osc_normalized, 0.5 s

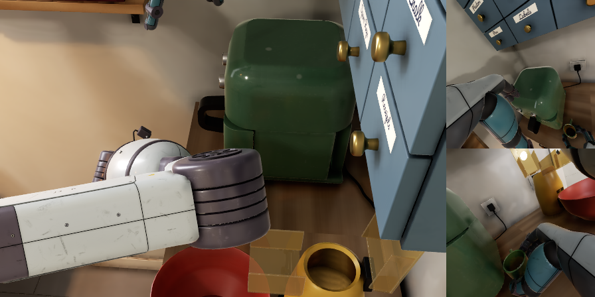R 702 -172 40, 85 4 -52, 5 -100 0, 57, tips 21 19 154, 30 98 154, 6 95 154. L 689 -82 451, 0 0 -100, -100 0 0, 119, tips 21 13 152, 30 -130 154, 6 -130 154. Camera 217 -758 879, 46 56 -69, 77 -64 -1

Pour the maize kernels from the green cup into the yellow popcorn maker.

[0.000, 0.000, 0.000, 0.000, 0.000, 0.000, 0.40, 0.012, 0.184, -0.039, 0.000, -0.114, -0.013, 0.000, -0.048, -0.010, 0.000, 0.000, 0.000, 0.000, 0.000, 0.000, -1.00, 0.000, 0.000, 0.000, 0.000, 0.000, 0.000, 0.000, 0.000, 0.000]
